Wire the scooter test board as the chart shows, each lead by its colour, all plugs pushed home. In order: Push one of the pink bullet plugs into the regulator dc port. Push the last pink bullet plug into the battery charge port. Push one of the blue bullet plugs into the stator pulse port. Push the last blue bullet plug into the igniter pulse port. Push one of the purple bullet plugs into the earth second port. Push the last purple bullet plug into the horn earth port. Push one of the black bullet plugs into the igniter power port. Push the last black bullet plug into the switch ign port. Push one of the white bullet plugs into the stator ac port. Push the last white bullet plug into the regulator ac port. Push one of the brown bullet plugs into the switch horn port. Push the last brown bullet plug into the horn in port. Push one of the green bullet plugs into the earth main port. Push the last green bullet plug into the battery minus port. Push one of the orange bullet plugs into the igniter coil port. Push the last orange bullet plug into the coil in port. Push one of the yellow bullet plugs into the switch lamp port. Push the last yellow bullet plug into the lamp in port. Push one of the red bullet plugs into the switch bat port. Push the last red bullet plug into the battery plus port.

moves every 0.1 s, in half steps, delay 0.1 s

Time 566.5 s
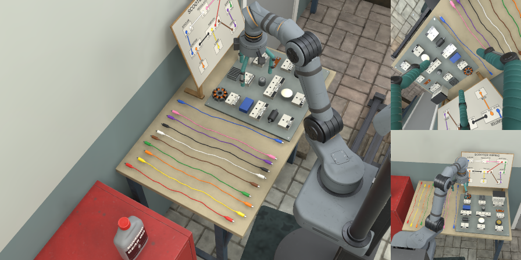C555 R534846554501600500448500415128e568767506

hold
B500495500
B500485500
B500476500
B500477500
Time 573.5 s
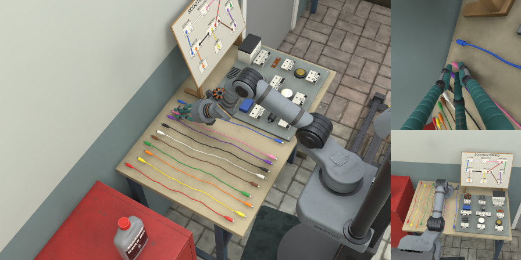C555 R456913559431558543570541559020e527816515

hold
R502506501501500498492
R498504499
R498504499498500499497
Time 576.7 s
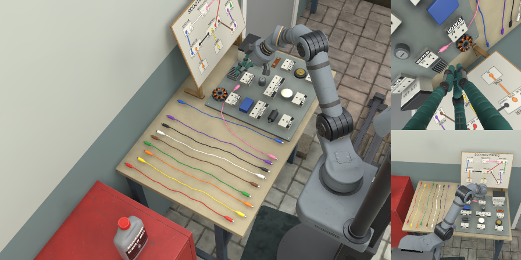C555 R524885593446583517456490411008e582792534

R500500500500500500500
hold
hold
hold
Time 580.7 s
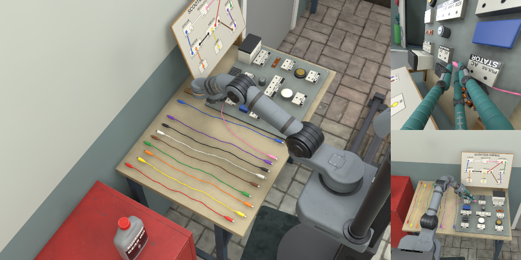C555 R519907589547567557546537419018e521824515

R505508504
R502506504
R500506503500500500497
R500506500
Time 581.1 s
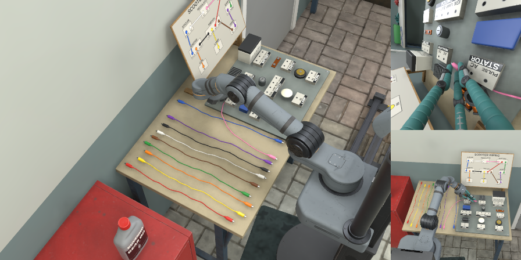C555 R519909589547567557546537419018e521825515

R500508497
hold
hold
R500500500500500500494
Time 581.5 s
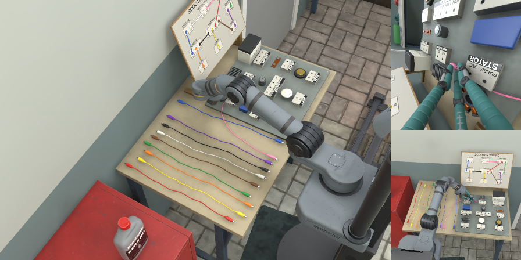C555 R519910589547567557546537419015e521826515

hold
hold
R500502500
hold
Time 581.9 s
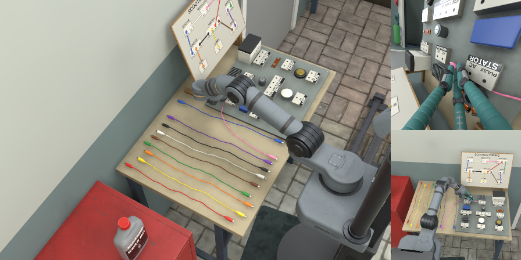C555 R519910589547567557546537419010e521826515

hold
R500486500
R500470503500500503500
R505452507499504517500
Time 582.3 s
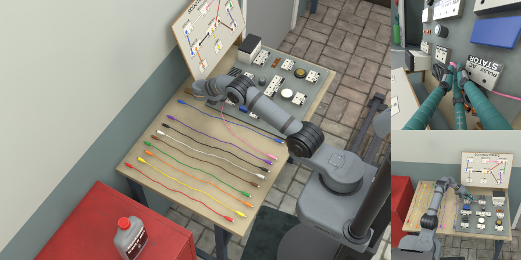C555 R519910589547567557546537419010e521825515

R511440509498506534500
R517446511497510549500
R517460511493512553500
R516470513489514555500
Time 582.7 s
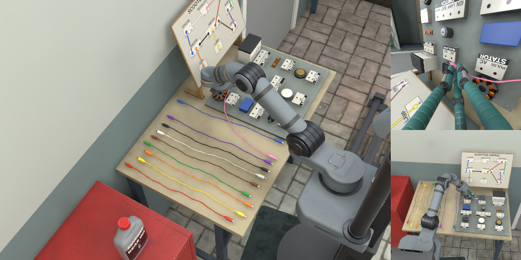C555 R520899590536575556536544418010e531807516

R514474514486514556500
R519474518485514554500
R519474521483516553500
R518478522479516552500
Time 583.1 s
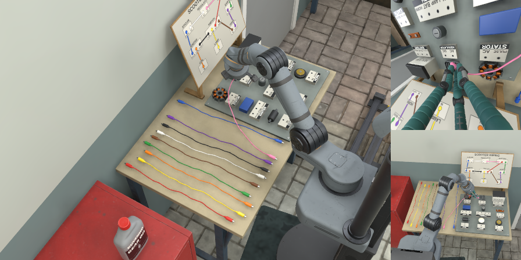C555 R525892593504589546505546411010e549794519

R520482523477516551500
R520482526474516551500
R520484526470514550500
R519488528468514549500
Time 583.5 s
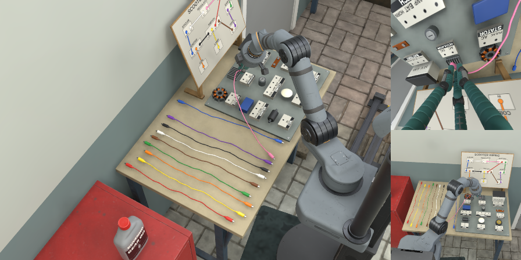C555 R529888598480591535481532407010e569790528

R519490528467514548500
R517494529464512548500
R519502531464510545500
R519524528467510538500
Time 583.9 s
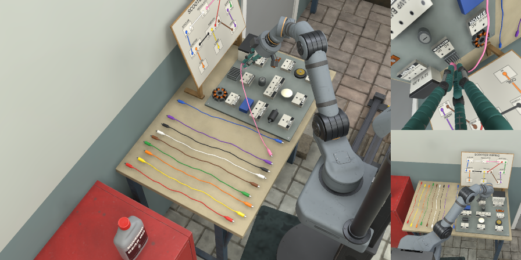C555 R534886604449584515463494407009e585798541

R515542523475506528500
R506542512485502516500
R502532504495502506500
R498516499
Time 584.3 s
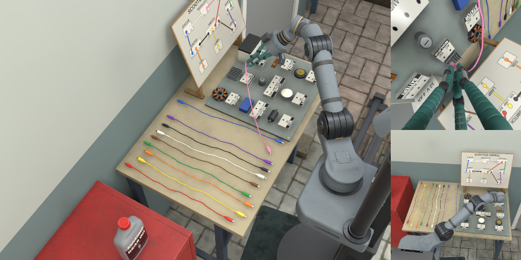C555 R537893609433574503462469413009e594815553

hold
hold
hold
hold
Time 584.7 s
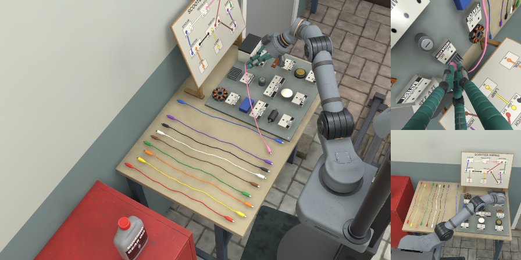C555 R537895609433574503461469413009e594816553

R500506500500500503500
R502512501499500504500
R504516501498500506500
R503518500498500509500
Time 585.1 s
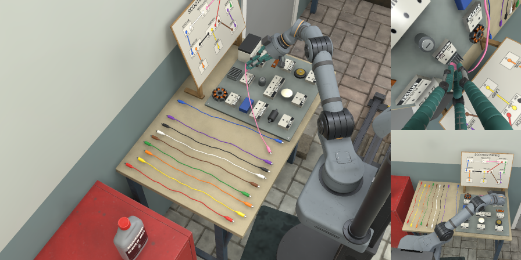C555 R537896609432573503462468413009e595817554

R503516500
R500512500499500502500
R498510499
R498510499500500500495
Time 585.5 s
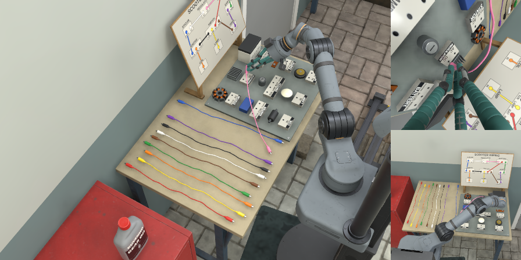C555 R538899609429570502463465414009e596821555

R500512500500500500495
R502516501500500500495
R502526501
R503534500
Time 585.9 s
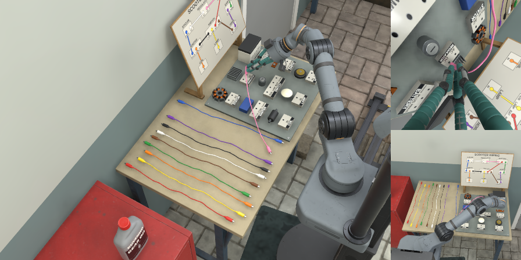C555 R538900609428569502464465414009e596822556

R503540500
R500542500
R490514502500500497495
hold
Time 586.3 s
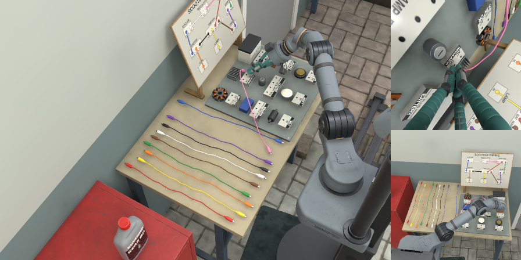C555 R538906609428569502464465414002e596825556

hold
hold
hold
hold
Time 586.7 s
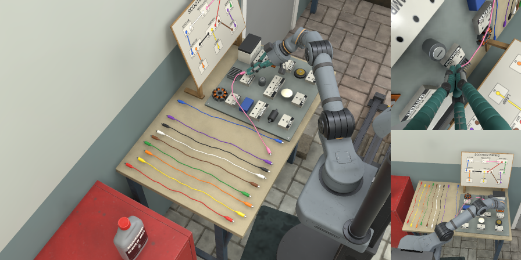C555 R538906609429570502463465414002e596825556

hold
hold
hold
hold
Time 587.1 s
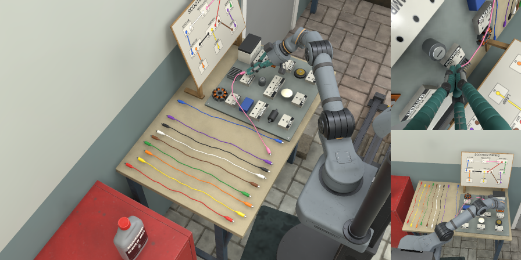C555 R538906609429570502463465414002e596825556

hold
R502490491500500500522
R503476477
R508456452493502497500
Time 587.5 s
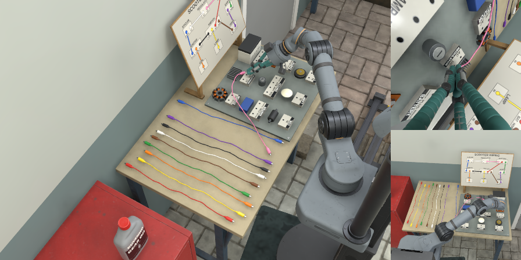C555 R538905609429570502463465414002e596823556

R508442429483504492500
R509444415468508482500
R507454408454512474500
R509468409448516469500
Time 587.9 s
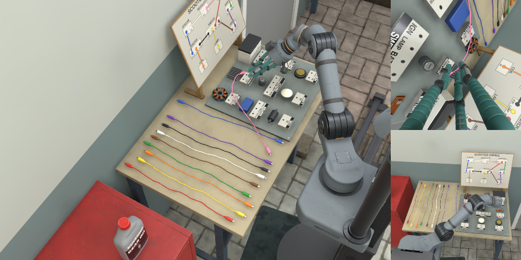C555 R540894595433574497457458420024e595806548

R509478412448518466500
R509486415449520461500
R508490417453522457500
R506494415455522454500
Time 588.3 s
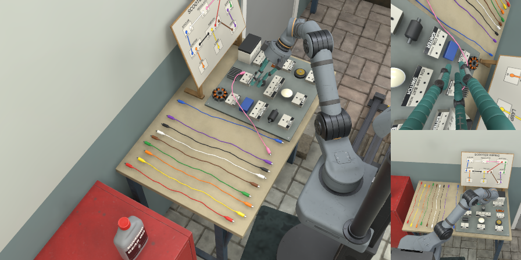C555 R542888576451584476435447446024e589799542

R508496414458522453500
R508498417460522450500
R508500417465522448500
R506504415469522446500
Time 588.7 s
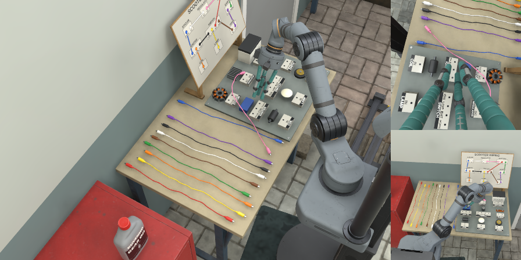C555 R544887560471587459414458472024e579798539

R505508414471522443500
R505514417475520442500
R504522418479518440500
R504542418482518442500
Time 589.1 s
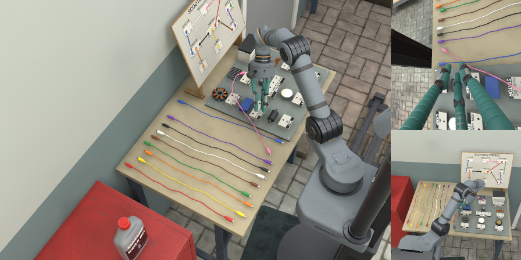C555 R545888539500581441400498496024e567800536

R506562423487514449500
R508568439494508467500
R506562454497504485500
R508546471499502494500
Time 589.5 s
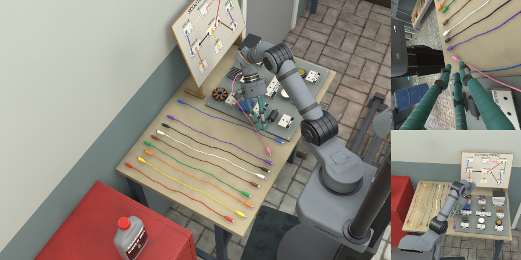C555 R546898524521571433405532504024e554809536

R504528485
R499512494
hold
R502500501
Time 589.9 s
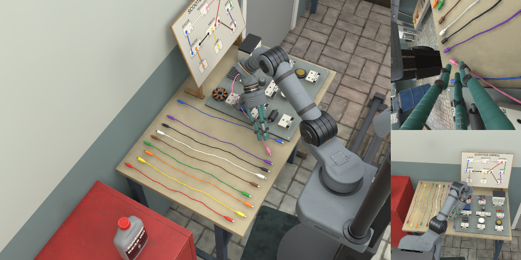C555 R547907519523569432407536505024e551812536

hold
R501502498
R504504488
R509508476
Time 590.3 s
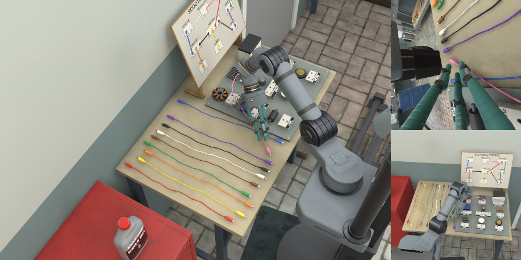C555 R547907519523570432407536505024e551812536

R511514470
R513520472
R508518481500502500500
R505514491
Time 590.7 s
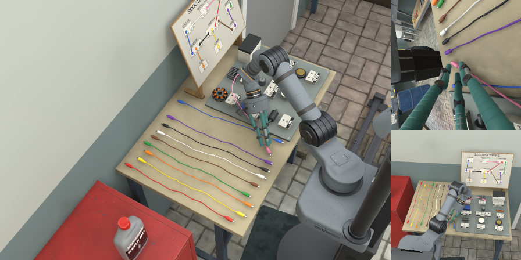C555 R549910513523569432407536505024e551811535

R503510497
R500508500500500500497
R500506500
R497508500
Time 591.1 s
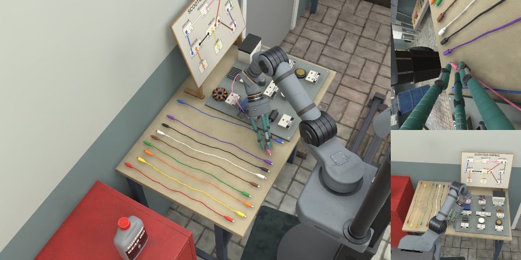C555 R550913511523569432407536506023e551812536

hold
R497506500502500501490
R497508500502500501490
R498506499499500502490
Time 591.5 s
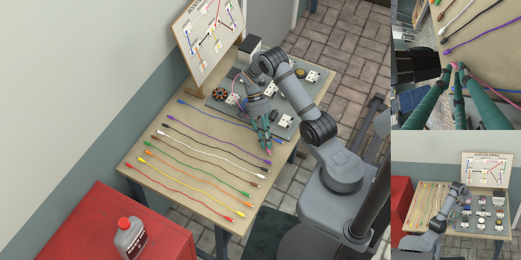C555 R550913512523569432407537506020e551812536

hold
hold
R498502499502500501497
R498502499
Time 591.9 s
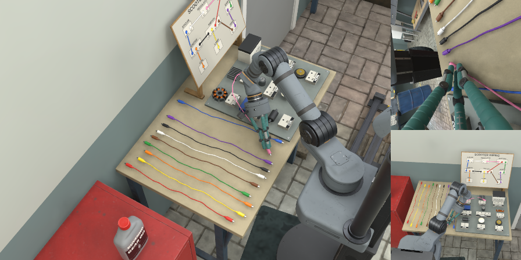C555 R550914512522569432407536506009e551812536

hold
hold
hold
hold
R500494500
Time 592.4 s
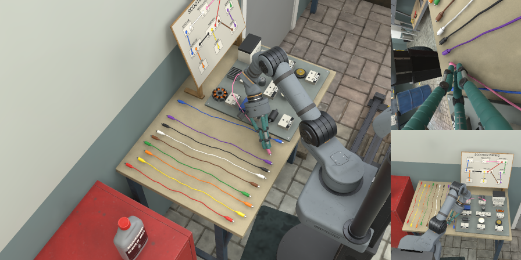C555 R550914511522570432407536506009e551812536

R500484500
R500466500
R499450504
R498432512
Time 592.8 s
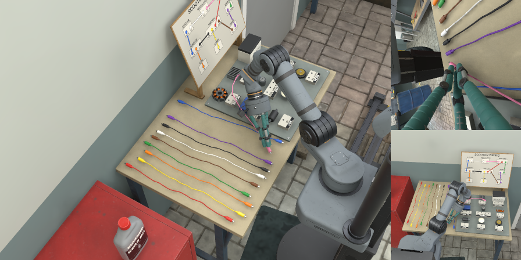C555 R550908512522570432407535506009e552809534

R495418519501500498500
R493410528507498498500
R492406532511498499500
R492406535518500499500
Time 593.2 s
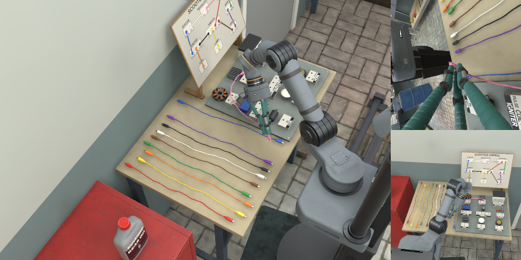C555 R549890517522573436407535508009e556798529

R491410537524500499500
R491414537528498497500
R490418535531498497500
R491420534535500498500
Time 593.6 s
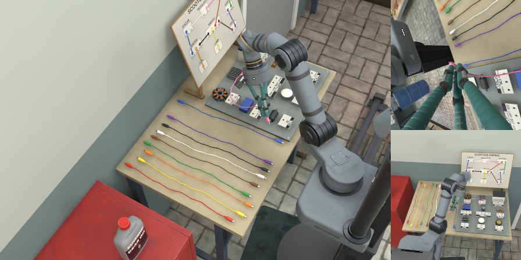C555 R547873524522583449407533513009e561786518

R492422535537500499500
R491424534537500499500
R491426534537500499500
R491426534537500502500
